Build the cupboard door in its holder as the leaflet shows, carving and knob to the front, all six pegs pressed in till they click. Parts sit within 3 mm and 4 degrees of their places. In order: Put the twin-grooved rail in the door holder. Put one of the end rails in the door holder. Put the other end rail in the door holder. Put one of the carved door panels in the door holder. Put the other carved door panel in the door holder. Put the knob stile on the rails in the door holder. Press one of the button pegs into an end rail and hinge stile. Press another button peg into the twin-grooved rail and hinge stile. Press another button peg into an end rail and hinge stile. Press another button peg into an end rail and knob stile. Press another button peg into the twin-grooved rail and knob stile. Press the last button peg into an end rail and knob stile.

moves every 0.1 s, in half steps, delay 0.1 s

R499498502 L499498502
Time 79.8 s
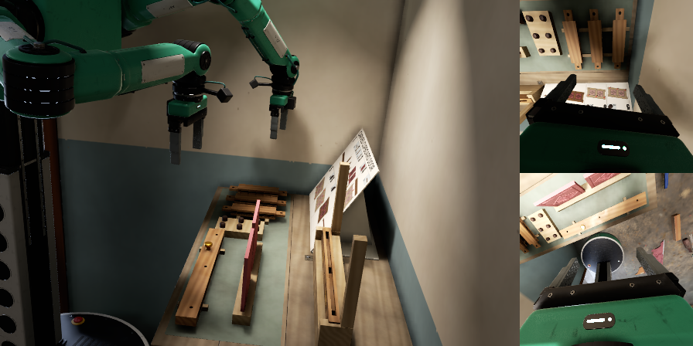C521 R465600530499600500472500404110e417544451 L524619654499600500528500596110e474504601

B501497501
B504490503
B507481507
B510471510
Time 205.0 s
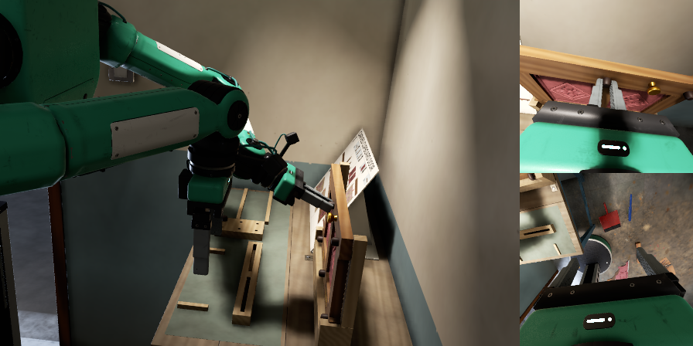C521 R488599422499600500491500400110e427542352 L549619515590543493492501400019e478579609

L495496503
hold
L495496503
L493498502
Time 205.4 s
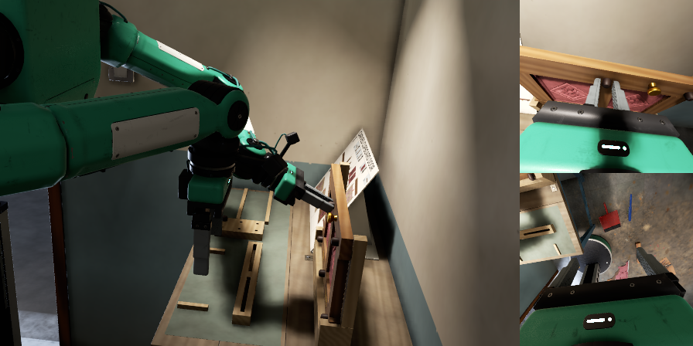C521 R487599422499600500491500400110e427542352 L549619516590543493492501400023e478579609

L488496505
L478496511503500503509
L465498522508502508500
L453504535513502514500
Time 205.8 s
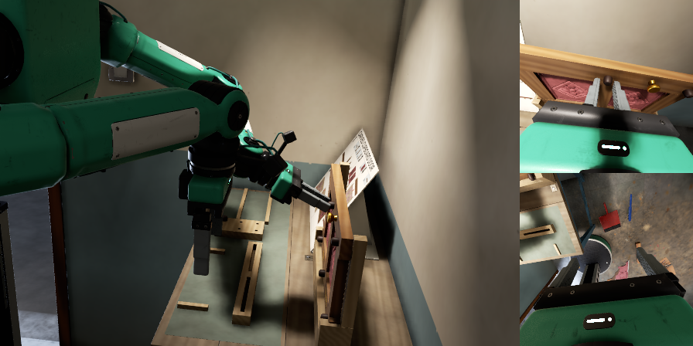C521 R487599422499600500491500400110e427542352 L546618516590544493492502400032e478579610

L443514551517502521500
L435526569523504529500
L433538585529506537500
L430548595534508542500
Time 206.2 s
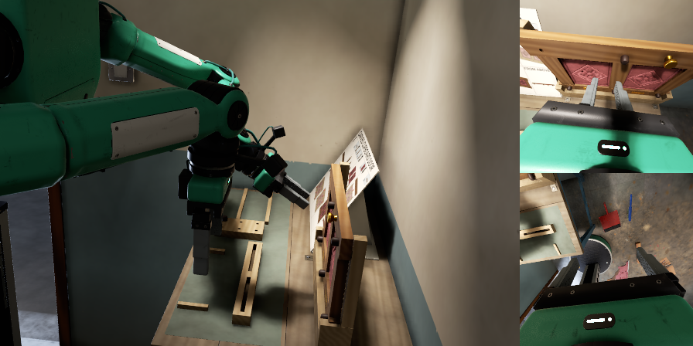C521 R487599422499600500491500400110e427542352 L534622527581558498488513402032e475575619

L431554601533510546500
L434556604530512548500
L434558604530514550500
L434558604527516551500
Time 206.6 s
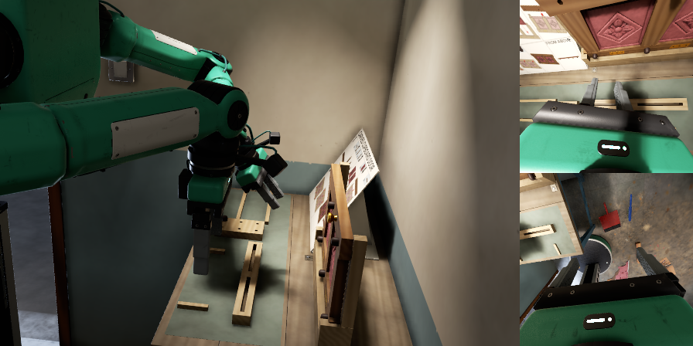C521 R487599422499600500491500400110e427542352 L520633549558581510473530409032e468567632

L436558605523516552500
L437556603521516553500
L437558603519518553500
L437558601515518552500
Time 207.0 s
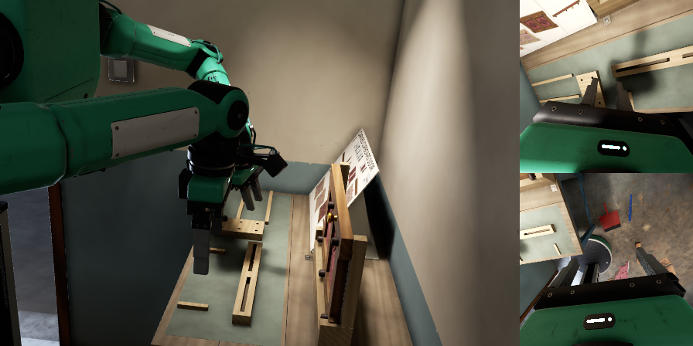C521 R487599422499600500491500400110e427542352 L506646572525595521449531420032e460562642

L440558598513518551500
L444556592509518550500e492496508
L451550580507514543500
L459544566505510535500
